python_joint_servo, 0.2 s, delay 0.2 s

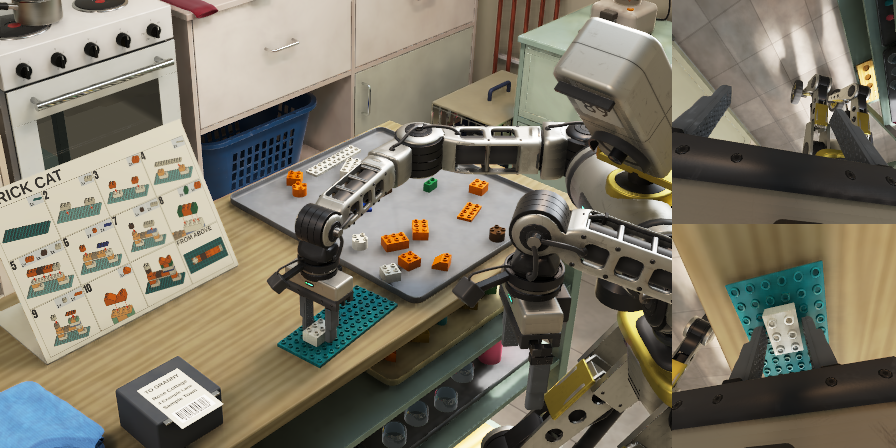R joints 89 12 -94 64 -89 86 5, 540 -55 29, 0 0 -100, 72 -69 0, 40. L joints 4 121 19 105 127 -102 24, 319 377 284, 0 0 -100, 0 -100 0, 110. Torso joints 307. Base. Camera 632 1316 1081, -7 -85 -52, -100 9 0
right.servo_j([1.558, 0.215, -1.634, 1.112, -1.554, 1.509, 0.087])
right.gripper.move(0.040)
left.servo_j([0.078, 2.109, 0.340, 1.838, 2.215, -1.784, 0.412])
left.gripper.move(0.110)
torso.move(0.307)
base.move(0.000, 0.000, 0.000)

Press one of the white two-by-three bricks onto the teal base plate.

right.servo_j([1.592, 0.215, -1.617, 1.109, -1.535, 1.546, 0.084])
right.gripper.move(0.015)
left.servo_j([0.077, 2.107, 0.338, 1.841, 2.213, -1.781, 0.413])
